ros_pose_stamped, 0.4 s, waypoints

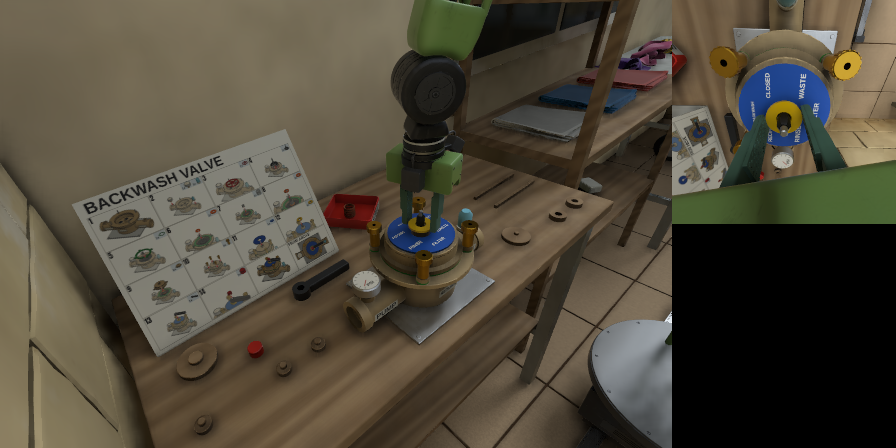R 804 48 148, 0 0 -100, -81 59 0, 43. Base. Camera 911 567 529, 7 -82 -57, -99 -1 -11
pose: {position: {x: 0.8043, y: 0.0478, z: 0.1485}, orientation: {x: 0.453, y: -0.892, z: 0.001, w: 0.001}}
gripper: {position: 0.0426}
base: {forward: 0.0000, left: 0.0000, turn_left: 0.000}

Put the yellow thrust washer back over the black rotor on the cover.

pose: {position: {x: 0.8044, y: 0.0478, z: 0.1447}, orientation: {x: 0.453, y: -0.892, z: 0.001, w: 0.001}}
gripper: {position: 0.0527}
